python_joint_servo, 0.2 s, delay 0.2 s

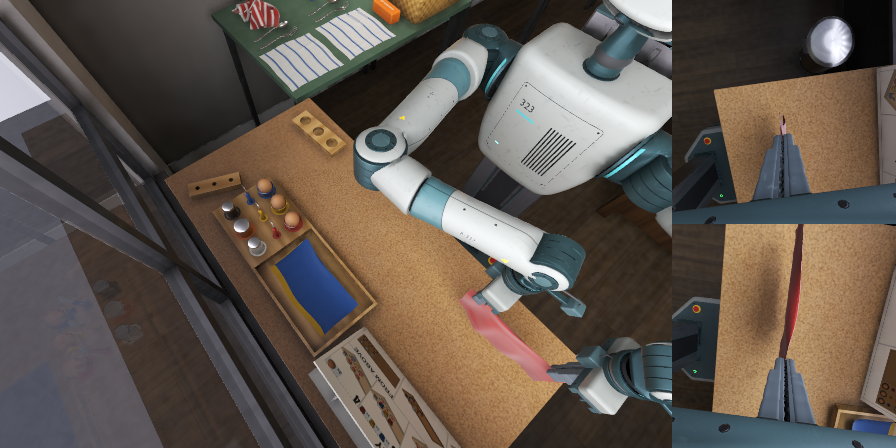R joints 93 -7 -83 97 93 -96 15, 449 180 174, 1 0 -100, 100 -2 1, 2. L joints 92 72 -81 128 -84 98 -35, 449 384 173, 0 1 -100, 100 -1 0, 2. Torso joints 658. Base. Camera 798 84 892, -27 -33 -91, -77 64 -1
right.servo_j([1.615, -0.122, -1.449, 1.685, 1.615, -1.682, 0.260])
right.gripper.move(0.002)
left.servo_j([1.600, 1.259, -1.416, 2.229, -1.460, 1.714, -0.603])
left.gripper.move(0.002)
torso.move(0.658)
base.move(0.000, 0.000, 0.000)

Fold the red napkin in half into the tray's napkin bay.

right.servo_j([1.610, 0.008, -1.441, 1.822, 1.621, -1.697, 0.267])
right.gripper.move(0.004)
left.servo_j([1.598, 1.128, -1.403, 2.264, -1.457, 1.704, -0.443])
left.gripper.move(0.004)
